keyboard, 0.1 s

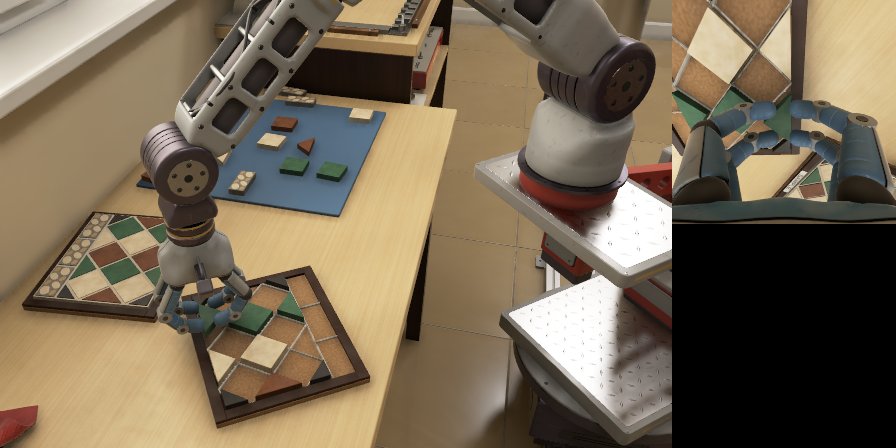R -182 634 651, 0 100 1, -94 1 -35, 13, tips 18 -15 130, 18 14 130, -18 13 130, -18 -14 130. Base. Camera 670, 0 59 81, 100 0 0

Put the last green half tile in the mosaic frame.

> x3
